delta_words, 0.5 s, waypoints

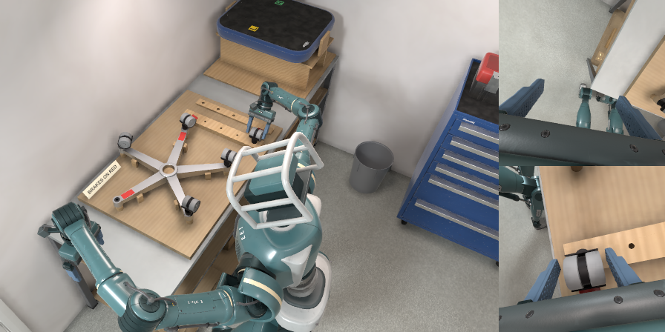R 93 1377 1375, -23 88 -42, -88 0 48, 69. L -401 1107 588, 0 100 0, 31 0 95, 110. Base. Camera 1476, 3 76 65, 100 -5 0

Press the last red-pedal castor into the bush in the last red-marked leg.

R down 17 tipaway 0 L right 0 B500500500
